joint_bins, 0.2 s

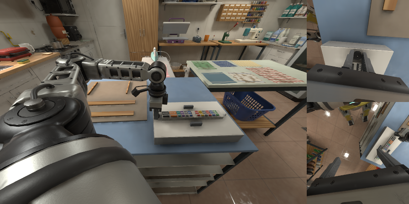R joints 159 17 -106 85 -26 104 -114, 279 -42 443, 0 0 -100, 0 100 0, 110. L joints 84 79 -86 128 88 -89 1, 334 306 77, 1 0 -100, 74 67 1, 25. Torso joints 453. Base. Head 48 39. Camera 97 64 428, 52 58 -63, 74 -67 0

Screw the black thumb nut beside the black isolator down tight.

128 128 128 128 128 128 128 255 138 128 118 127 130 130 59 48 128 128 128 128 128 128
